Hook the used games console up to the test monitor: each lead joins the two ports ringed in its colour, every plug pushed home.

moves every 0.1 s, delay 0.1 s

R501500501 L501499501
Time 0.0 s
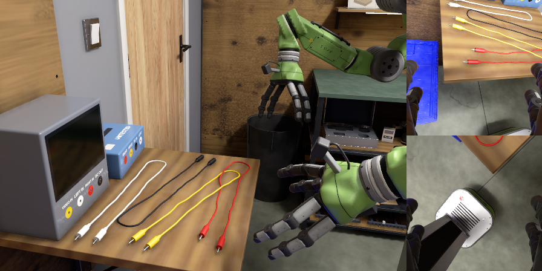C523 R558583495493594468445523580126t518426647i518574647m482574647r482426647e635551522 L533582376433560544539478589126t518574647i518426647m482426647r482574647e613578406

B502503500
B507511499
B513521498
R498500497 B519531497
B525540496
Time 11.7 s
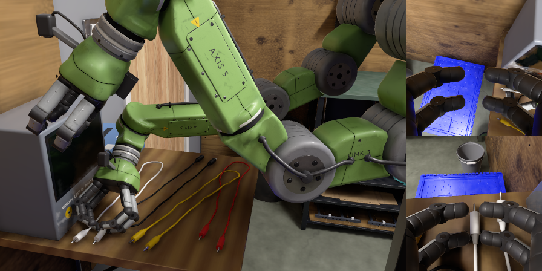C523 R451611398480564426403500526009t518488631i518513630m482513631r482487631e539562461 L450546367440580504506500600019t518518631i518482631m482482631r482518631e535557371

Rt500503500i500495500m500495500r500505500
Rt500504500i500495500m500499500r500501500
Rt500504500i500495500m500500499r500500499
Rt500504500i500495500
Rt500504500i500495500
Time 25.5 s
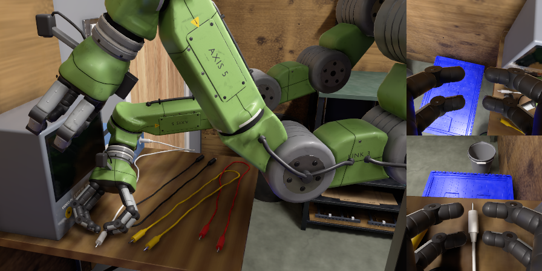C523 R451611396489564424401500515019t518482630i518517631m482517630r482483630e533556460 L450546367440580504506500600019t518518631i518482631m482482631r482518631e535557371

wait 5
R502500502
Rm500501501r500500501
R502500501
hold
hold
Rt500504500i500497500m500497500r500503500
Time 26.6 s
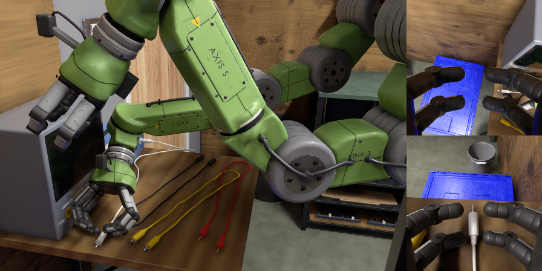C523 R451611395489564424401500515020t518482631i518518631m482517631r482483631e533556459 L450546367440580504506500600019t518518631i518482631m482482631r482518631e535557371

Rt500505500i500495500m500495500r500505500
Rt500505500m500495500r500505500
Rt500504500i500495500m500495500r500505500
Rt500503500i500495500m500495500r500505500
R502500501t500503500i500495500m500495500r500505500
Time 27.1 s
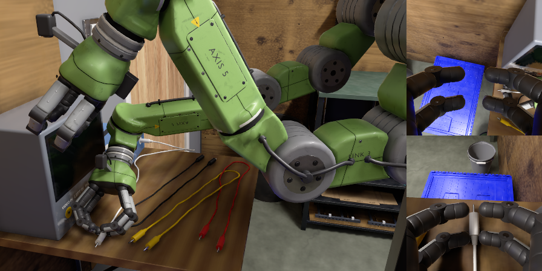C523 R451611395489565424401500515008t518488631i518512631m482512631r482488631e533556459 L450546367440580504506500600019t518518631i518482631m482482631r482518631e535557371

Rt500503500i500495500m500501500r500499500
Rt500504500i500495500
Rt500504500i500496500
Rt500504500i500497500
Rt500501499i500496498m500496499r500504499
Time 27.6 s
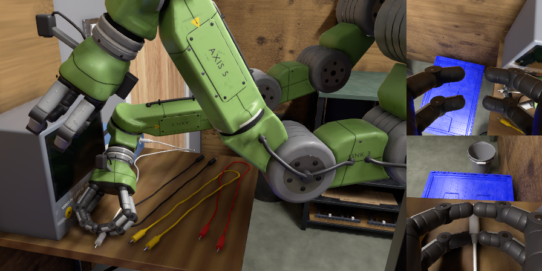C523 R451611395489565424401500515000t518493631i518506631m482512630r482488630e533556459 L450546366440580504506500600019t518518631i518482631m482482631r482518631e535557371

Rt500506495i500488492m500488494r500512494
Rt500511491i500481486m500481489r500519489
Rt500514489i500478483m500477484r500523484
Ri500479484
R502498501
R502491501500503500500
R502482501499506500500r500523484
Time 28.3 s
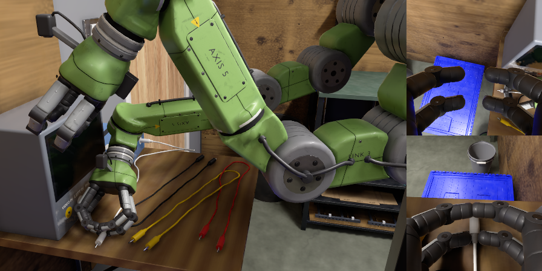C523 R452610395488565425401500515000t518494630i518504630m482512631r482489631e533556459 L450546367440580504506500600019t518518631i518482631m482482631r482518631e535557371

R503475502499511501500
R506473503500517501500
R510476505500523500500m500476484
R512481505499526500500
R511488506499528500500
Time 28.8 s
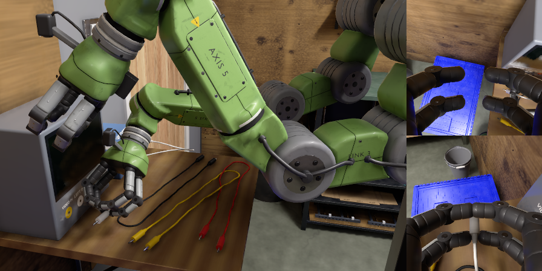C523 R454598397465564432411500545000t518494630i518504630m482511631r482489631e548563460 L450546367440580504506500600019t518518631i518482631m482482631r482518631e535557371

R511493507499528501500
R509496508499528501500
R507497509499528501500
R505499509499528501500m500476482
R504501510500528501500
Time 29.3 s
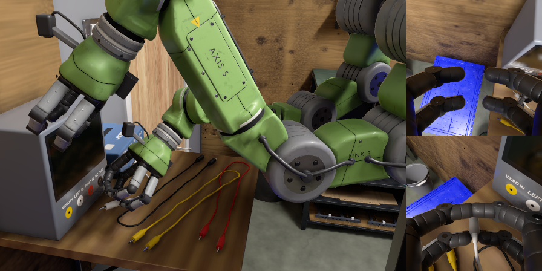C523 R457595402435563458446501584000t518494630i518504630m482511632r482489631e567569460 L450546367440580504506500600019t518518631i518482631m482482631r482518631e535557371

R501503510500529501500
R498505511500529501500
R494507512501529501500
R490509512501528500500
R486510511501523500500
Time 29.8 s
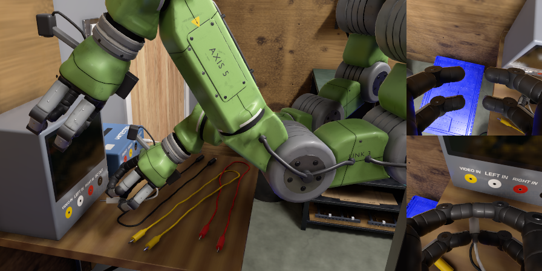C523 R455598409422562497496501600000t518494630i518504630m482511632r482489631e569569455 L450546367440580504506500600019t518518631i518482631m482482631r482518631e535557371

R484510509501518500500
R485508507501513500500
R488506505500508501500
R494503503
R499500502
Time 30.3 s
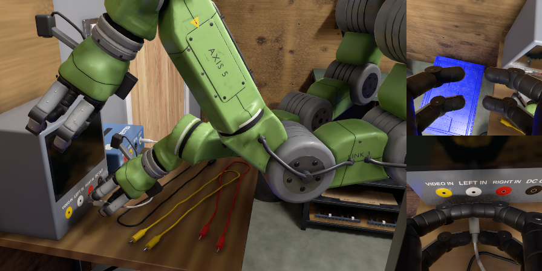C523 R447602413423561517522501598000t518494630i518504630m482511632r482489631e560566447 L450546366440580504506500600019t518518631i518482631m482482631r482518631e535557371

hold
hold
hold
R497501501500503500500
R494501501500505500500
R492500501500504500500
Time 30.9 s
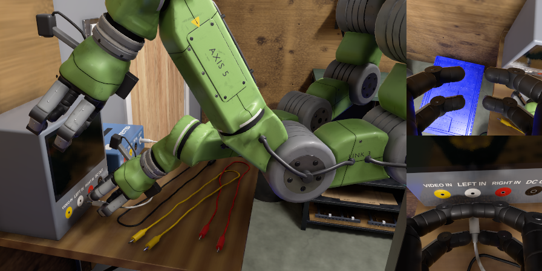C523 R447602414423561518524500597000t518494630i518504630m482511632r482489631e558565446 L450546367440580504506500600019t518518631i518482631m482482631r482518631e535557371

R492499502
R495499503
R497498502
R498497502
R498496502
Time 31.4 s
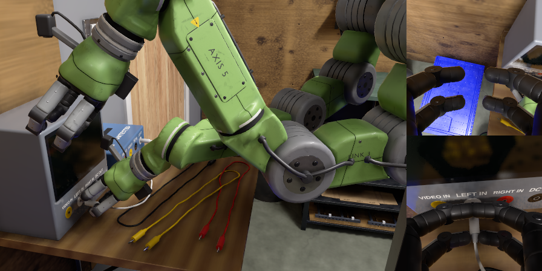C523 R443603414424561521527500596000t518494630i518504630m482511632r482489631e555563444 L450546367440580504506500600019t518518631i518482631m482482631r482518631e535557371

hold
R499499501
hold
hold
hold
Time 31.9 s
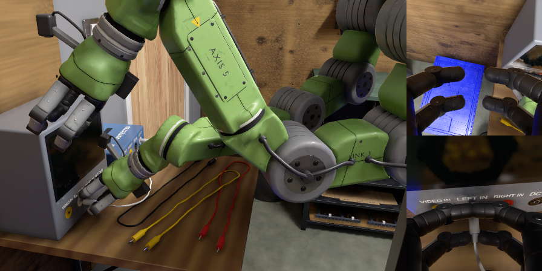C523 R442602415424562521527500596000t518494630i518504630m482511632r482489631e554563444 L450546367440580504506500600019t518518631i518482631m482482631r482518631e535557371

R498498502
R496498502
R495499502
R495498502
R494498503
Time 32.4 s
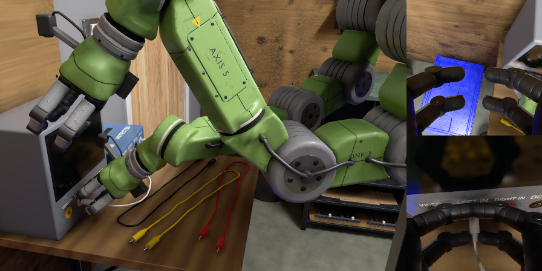C523 R441602415424562521527500596000t518494630i518504630m482511631r482489631e553562444 L451546366440580504506500600019t518518631i518482631m482482631r482518631e535557371

R492499503m500476483
R492499503
R493499503
R493498503m500476483
hold
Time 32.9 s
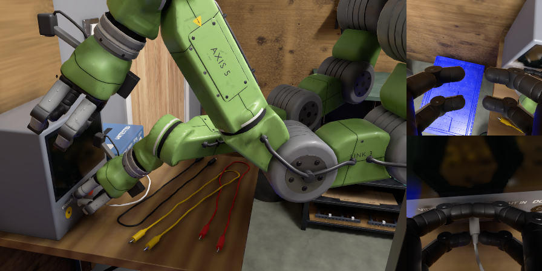C523 R439602415424562521527500596000t518494630i518504630m482512631r482489630e551561444 L451545366440580504506500600019t518518631i518482631m482482631r482518631e534557371

R493498503500500501500
hold
R500499501
hold
R499500502500500500500
R499499502
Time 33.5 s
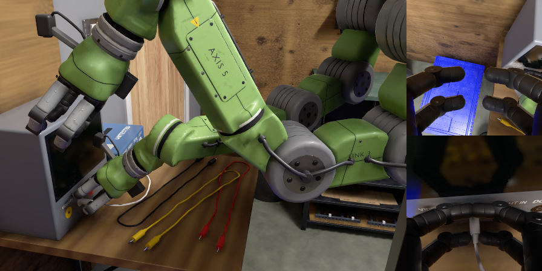C523 R439602415424562521527500596000t518494630i518504630m482512631r482489630e552561444 L450546367440580504506500600019t518518631i518482631m482482631r482518631e534557371

hold
hold
R499498502500500501500t500512491i500482486m500478484r500521486
R500498502t500504496i500493493m500487491r500512492
Rt500493501i500507500m500500498r500499499
R501496501t500488502i500513501m500506499r500493500
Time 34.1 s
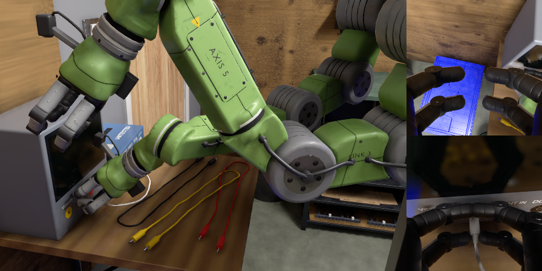C523 R439602415424562521527500596000t518494629i518504629m482512631r482489630e552561444 L450546366440580504506500600019t518518631i518482631m482482631r482518631e534557371

R505489500m500507500r500492501
R511483499499500499500t500494500
R521477497498500495500i500504501m500502501r500498501
R530474499498500491500
R533474517498501491500i500501500
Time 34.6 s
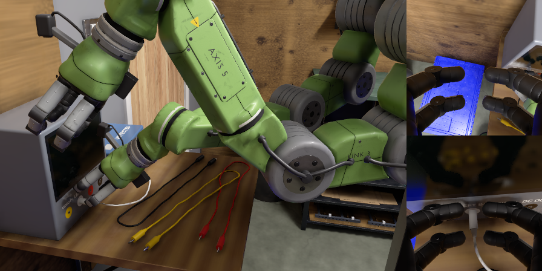C523 R444596414426564520527501596018t518482630i518517630m482518631r482482631e555561445 L450546367440580504506500600019t518518631i518482631m482482631r482518631e535557371

R532474537498501492500 L502499502
R530475548498501493500 L504502510500504500500
R527476552499501495500e509501514 L507506519500508500500e510502504
R524477554500502496500e505504511 L510510527500511500500e516503507
R522478555500502497500 L513513535500515500500e517507509
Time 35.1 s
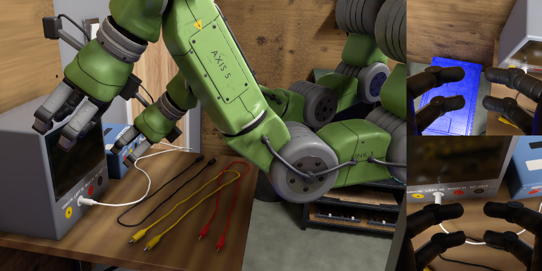C523 R460582432435574518527501596019t518482630i518518631m482518631r482482631e565562456 L452547370440580507512500599019t518518631i518482631m482482631r482518631e537557372

R521479556500501498500 L516517543500520500500e515512509
R519479557500501498500 L518520550500523500500
R517479558500502497500 L519521553500524500500
R515479558e508491517 L520521554501524500500
R514480558500501498500e506491516 L520521554501524500500
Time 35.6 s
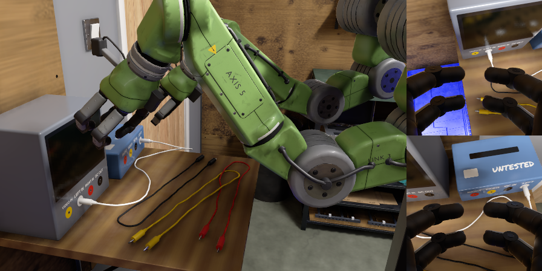C523 R471570462438577518529501596019t518482630i518518631m482518631r482482631e573563467 L460557395447580528547501588019t518518631i518482631m482482631r482518631e546564377

R513480558500502498500e499497515 L520521553501524500500e504506505
R512480557 L520521552501525501500
R511480557500501499500 L520522552502525501500
R510480558500501499500 L521521552502524501500
R510480558500502499500 L521521553503524501500
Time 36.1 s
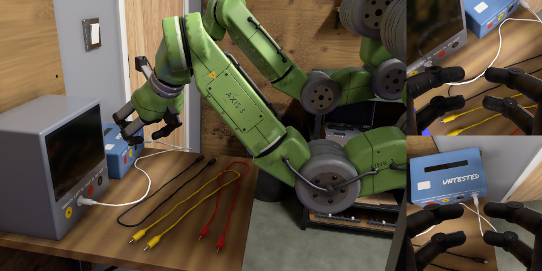C523 R478560494441578518531501595019t518482630i518518631m482518631r482482631e574560476 L471569424464579549581501558019t518518631i518482631m482482631r482518631e551570382

R509480558 L521522553503525501500
R508482556500501499500 L521522552504525501500
R507485548 L521522551505525500500
R506487537501501500500 L521522550505525500500
R504490525 L521524548506526500500
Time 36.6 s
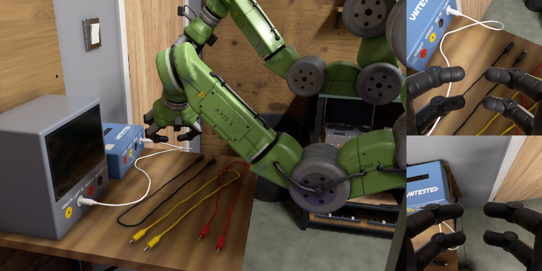C523 R482550524442580519532501595019t518482630i518518631m482518631r482482631e570551487 L484581454490576564599500516019t518518631i518482631m482482631r482518631e551574388

R503493516 L520526545506526500500
R502496507 L518528539506526499500
R501498501500501500500 L516529534507525499500
Re487516507 L512527524506521499500e483505515
Re487517507 L508524515504516499500
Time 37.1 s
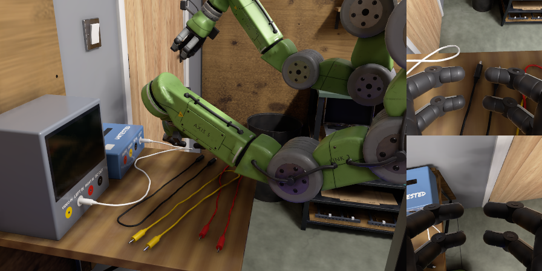C523 R483547533443579520533501594019t518482630i518518631m482518631r482482631e569549491 L495596478524569569594500467019t518518631i518482631m482482631r482518631e544574397

L505517508503511499500
Re487517507 L504511503502507499500
Re487517507 L502505500
Re487517507 L501501499501501500500
Re487517507
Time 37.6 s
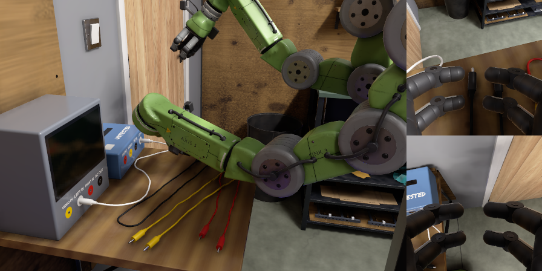C523 R483547533443579520533501594019t518482630i518518631m482518631r482482631e569549491 L498605482539565566586500449019t518518631i518482631m482482631r482518631e539575401

Re487517507
Re487517507
Re487517507
R501499498 L500500498
R501499497 L500500497
R501499497
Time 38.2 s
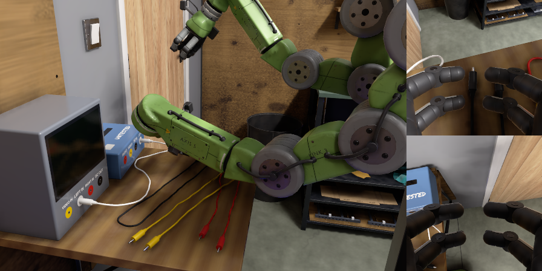C523 R483547533443580520533501594019t518482630i518518631m482518631r482482631e569549491 L498605482539564566586500449019t518518631i518482631m482482631r482518631e539575401

hold
hold
L499505499500499500500e500495500
L498511498e500496499
L500511500500499500500e500500500
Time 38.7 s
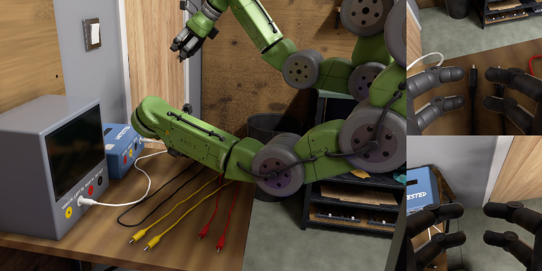C523 R483547532443579520533501594019t518482630i518518631m482518631r482482631e569548491 L497607482539564566586500450019t518518631i518482631m482482631r482518631e539574401

L503509503e501503501
L505505507e501501503
L506503508e501501504
L506502508
L506501507
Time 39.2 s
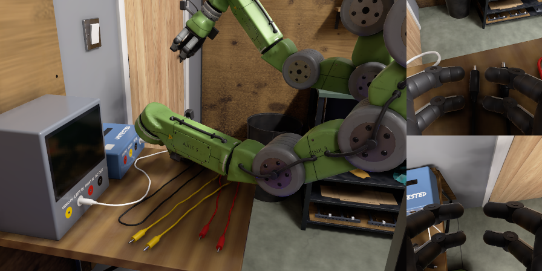C523 R483547532443580520533501594019t518482630i518518631m482518631r482482631e569548491 L499611485538564566587500450019t518518631i518482631m482483630r482518631e540574401

L504500504
hold
hold
Lt500497500i500502500m500502501r500498501
Lt500494500i500505500m500504500r500495500
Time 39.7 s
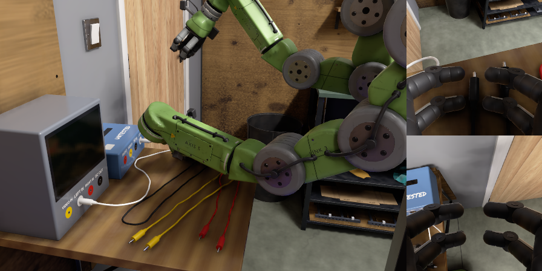C523 R483547532443579520533501594019t518482630i518518631m482518631r482482631e569548491 L500611487538564566587500450019t518518631i518482631m482483630r482517630e540574402

Li500505500m500505500
Lt500496500i500505500m500505500r500495500
Lt500497500i500505500m500505500r500495500
Lt500497500i500505500m500505500r500495500
Lt500497500i500505500m500499500r500500499
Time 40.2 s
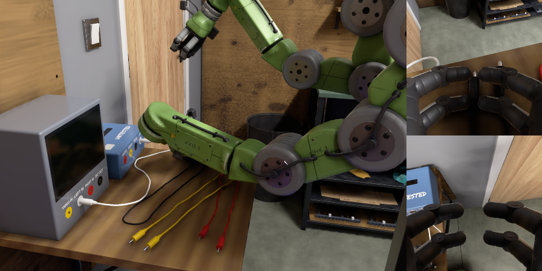C523 R483547532443579520533501594019t518482630i518518631m482518631r482482631e569548491 L500611487538564566587500450005t518511631i518489631m482489631r482512631e540574402

Lt500496500i500505500m500499500r500501500
Lt500496500i500505500
Lt500496500i500505500
Lt500495499i500506499
Lt500495499i500506499
Lt500494498
